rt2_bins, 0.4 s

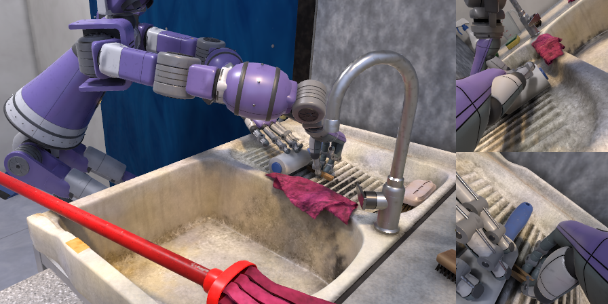R 667 -392 781, -1 0 -100, 71 71 0, 8, tips 15 35 124, 24 57 125, 6 57 125, -10 42 56. L 530 -322 788, 16 -16 -97, -66 71 -23, 29, tips 56 -103 75, 26 -142 99, 4 -153 102, -18 -145 97. Camera 420 -1316 1229, 2 92 -40, 100 -2 1

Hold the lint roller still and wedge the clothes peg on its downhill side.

0 126 130 127 131 131 128 255 128 128 128 128 128 128 128 128 128 128 128 128 128 128 128 128 128 128 178 128 128 128 129 127 126 128 128 128 128 128 128
